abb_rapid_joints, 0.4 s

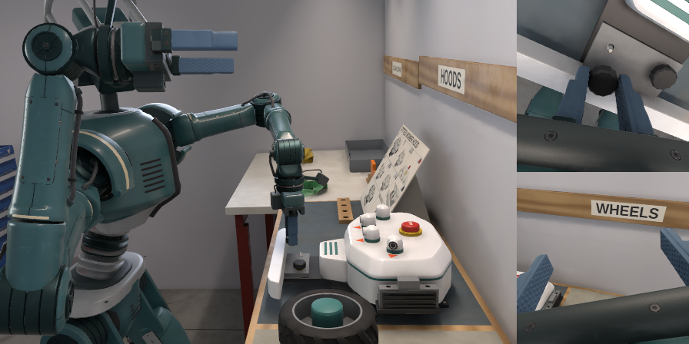R joints 42 68 33 122 -98 84 2, 374 -398 545, 97 22 -7, 23 -94 25, 110. L joints 99 29 -105 109 -85 77 92, 402 80 106, -2 0 -100, 25 -97 0, 28. Torso joints 423. Base. Camera 499 -1030 550, -14 96 -24, 99 13 -7
T_ROB_R: MoveAbsJ [42.3,68.0,33.3,121.9,-97.9,84.1,2.1], vmax, fine, tool0;
T_ROB_R: g_MoveTo 110.0;
T_ROB_L: MoveAbsJ [99.3,29.3,-105.2,109.2,-84.8,77.3,92.4], vmax, fine, tool0;
T_ROB_L: g_MoveTo 27.9;
Set_torso [423.2];
Set_base [0.0,0.0,0.0];

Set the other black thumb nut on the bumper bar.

T_ROB_L: MoveAbsJ [98.1,28.7,-105.6,106.4,-85.4,76.8,90.3], vmax, fine, tool0;
T_ROB_L: g_MoveTo 0.0;
Set_base [0.1,-0.2,0.0];
